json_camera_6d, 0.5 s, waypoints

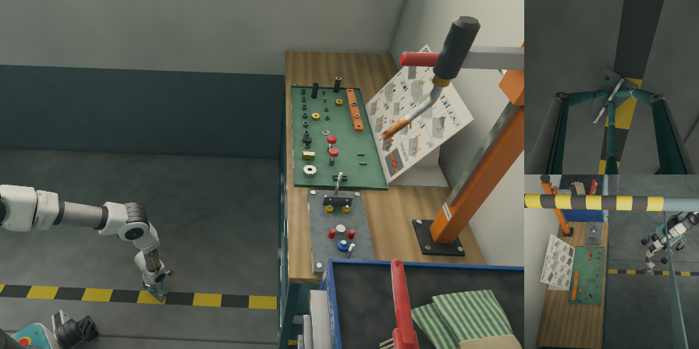R -490 548 1627, -6 67 74, -41 66 -63, 19, tips 0 -16 199, 13 8 199, -14 8 199. Base. Camera 1583, 2 -69 -72
{"arm": {"position": [-0.490, 0.548, 1.627], "rotation": [0.910, 0.342, -0.234, -0.410, 0.657, -0.633], "gripper": 0.019, "thumb": [0.000, -0.016, 0.199], "index": [0.013, 0.008, 0.199], "middle": [-0.014, 0.008, 0.199]}, "base": [0.000, 0.000, 0.000]}

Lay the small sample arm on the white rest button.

{"arm": {"position": [-0.491, 0.549, 1.627], "rotation": [0.910, 0.342, -0.234, -0.409, 0.657, -0.633], "gripper": 0.010, "thumb": [0.000, -0.012, 0.199], "index": [0.009, 0.006, 0.199], "middle": [-0.010, 0.006, 0.199]}, "base": [0.000, 0.000, 0.000]}
